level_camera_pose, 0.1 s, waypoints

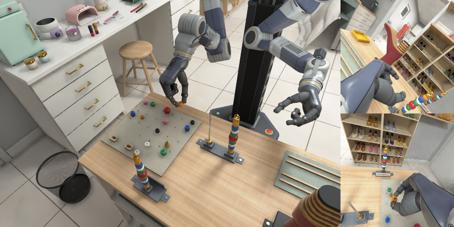R -15 474 521, 18 93 -32, -87 0 -50, 5, tips 15 32 125, 16 59 125, 7 44 65, -10 42 58, -22 41 53. L 287 478 433, -93 18 -32, -32 0 95, 21, tips 16 -21 125, 15 -72 125, 7 -44 74, -10 -40 66, -22 -39 60. Base. Camera 652, -7 71 70, 100 9 0
R496618380518593468413500450005t500500500i500500500m500500500r500500500l500500500 L572619358407518468468500595021t500500500i500500500m500500500r500500500l500500500 B500500500

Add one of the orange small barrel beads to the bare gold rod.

R511611375517593467411500455000t501506499i500494498l500500501 Lt500501500r500499499
